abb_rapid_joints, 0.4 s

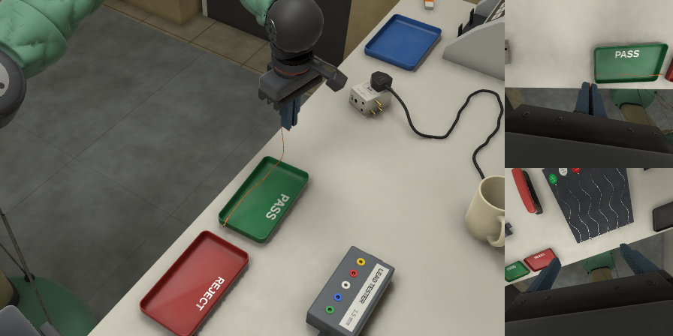R joints 116 30 -87 106 -64 98 -101, 642 4 301, 0 0 -100, 0 -100 0, 110. L joints 48 110 -42 126 104 -88 17, 450 618 121, 0 1 -100, -7 -100 -1, 4. Torso joints 461. Camera 906 37 820, -46 48 -75, 73 68 0
T_ROB_R: MoveAbsJ [115.6,29.6,-86.9,106.2,-64.2,98.3,-100.9], vmax, fine, tool0;
T_ROB_R: g_MoveTo 110.0;
T_ROB_L: MoveAbsJ [48.0,110.3,-42.2,126.0,104.3,-88.4,17.0], vmax, fine, tool0;
T_ROB_L: g_MoveTo 3.8;
Set_torso [461.0];

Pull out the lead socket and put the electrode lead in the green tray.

T_ROB_R: MoveAbsJ [115.7,29.6,-86.8,106.4,-64.1,98.3,-100.7], vmax, fine, tool0;
T_ROB_L: MoveAbsJ [43.5,95.1,-36.6,126.9,91.1,-98.8,28.9], vmax, fine, tool0;
T_ROB_L: g_MoveTo 0.3;
